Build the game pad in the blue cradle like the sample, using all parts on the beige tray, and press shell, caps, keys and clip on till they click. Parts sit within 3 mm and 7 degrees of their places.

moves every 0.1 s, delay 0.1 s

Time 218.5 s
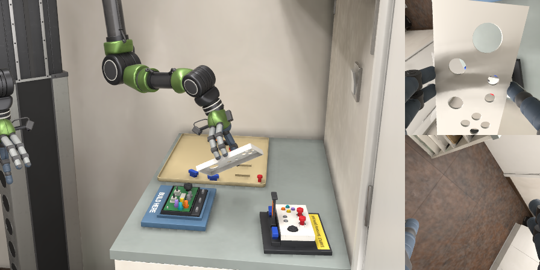C518 R376628570536582455552442437126t500425646i512574647m488574647e310570650 L514630593516575436558545568080t500548645i512451647m488451647e433581677

L455519496523539493500
L457519500523539493500
L460520504523538493500
L463520507524538493500
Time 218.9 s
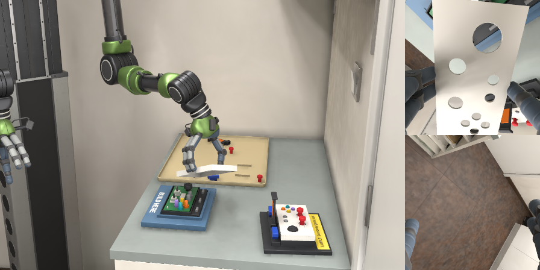C518 R376628570536582455552442437126t500425646i512574647m488574647e310570650 L498637593498590457588523543080t500548645i512451647m488451647e431582678

L466521509524538492500
L471522510524536492500
L475525512522534493500
L481528510519528494500
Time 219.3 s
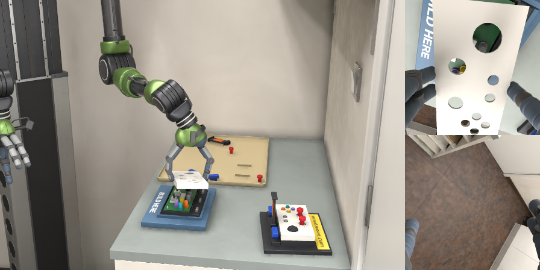C518 R376628570536582455552442437126t500425646i512574647m488574647e310570650 L488645597495599486600506505080t500548645i512451647m488451647e429582678

L486531509514521495500
L492527506509513496500
L496516503504507498500
hold
